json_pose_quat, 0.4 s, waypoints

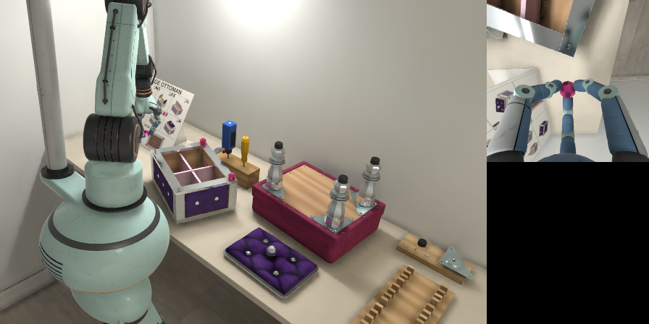R 330 333 188, 0 1 -100, -84 54 0, 20, tips 0 -18 146, 16 9 146, -15 9 146. Base. Camera -496 -825 903, 67 54 -51, 66 -75 6
{"arm": {"position": [0.330, 0.333, 0.188], "rotation": [0.003, -0.478, 0.878, 0.002], "gripper": 0.020, "thumb": [0.000, -0.018, 0.146], "index": [0.016, 0.009, 0.146], "middle": [-0.015, 0.009, 0.146]}, "base": [0.000, 0.000, 0.000]}

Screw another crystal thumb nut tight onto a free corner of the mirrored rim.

{"arm": {"position": [0.326, 0.299, 0.188], "rotation": [0.001, -0.708, 0.707, -0.001], "gripper": 0.005, "thumb": [0.000, -0.006, 0.141], "index": [0.001, -0.001, 0.138], "middle": [-0.001, 0.001, 0.138]}}
